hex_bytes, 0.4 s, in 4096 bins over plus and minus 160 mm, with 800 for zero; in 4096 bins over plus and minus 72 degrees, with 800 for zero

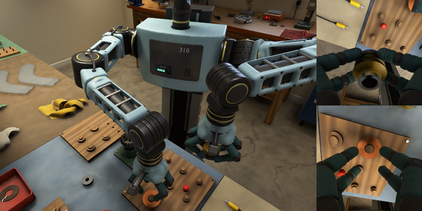R -20 524 303, 0 100 0, -90 0 44, 31, tips 19 -24 131, 19 23 131, -19 24 131, -19 -24 131. L 135 431 338, 0 100 0, -94 0 34, 18, tips 19 18 108, 19 -17 108, -19 -19 108, -19 20 108. Base. Camera 1467, 0 61 79, 100 0 0

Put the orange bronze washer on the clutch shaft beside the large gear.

7F380C9DA800800800B7D800800800800800800800800800800800800800800800800800800F73800800800800800800800800800800800800800800800
